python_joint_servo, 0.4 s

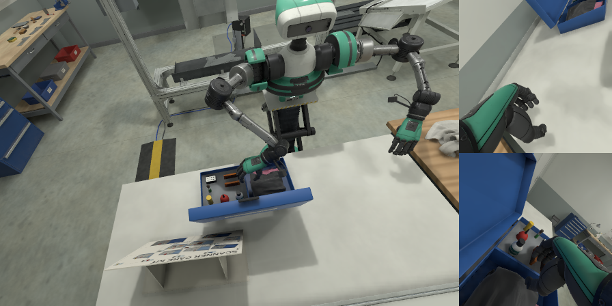R joints 116 41 -130 99 -107 103 -37, 490 -336 958, 0 -21 -98, -1 -98 21, 42, tips 14 18 124, 21 75 125, 4 75 125, -13 76 122, -27 78 109. L joints 51 86 -52 112 97 -51 -19, 460 321 965, 0 0 -100, -77 64 0, 44, tips 15 -17 124, 21 -76 126, 4 -76 125, -13 -77 122, -27 -79 109. Torso joints 280. Base. Camera 974 -364 1781, -62 -4 -78, 12 98 -14
right.servo_j([2.029, 0.722, -2.262, 1.731, -1.871, 1.799, -0.638])
right.gripper.move(0.042)
right.move_thumb(0.014, 0.018, 0.124)
right.move_index(0.021, 0.075, 0.125)
right.move_middle(0.004, 0.075, 0.125)
right.move_ring(-0.013, 0.076, 0.122)
right.move_little(-0.027, 0.078, 0.109)
left.servo_j([0.898, 1.501, -0.900, 1.951, 1.698, -0.884, -0.340])
left.gripper.move(0.044)
left.move_thumb(0.015, -0.017, 0.124)
left.move_index(0.021, -0.076, 0.126)
left.move_middle(0.004, -0.076, 0.125)
left.move_ring(-0.013, -0.077, 0.122)
left.move_little(-0.027, -0.079, 0.109)
torso.move(0.280)
base.move(0.000, 0.000, 0.000)

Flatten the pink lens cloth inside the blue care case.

right.servo_j([2.032, 0.702, -2.287, 1.727, -1.901, 1.832, -0.627])
right.gripper.move(0.041)
right.move_thumb(0.015, 0.018, 0.124)
right.move_index(0.021, 0.076, 0.125)
right.move_ring(-0.013, 0.076, 0.121)
right.move_little(-0.028, 0.078, 0.109)
left.move_little(-0.028, -0.079, 0.109)
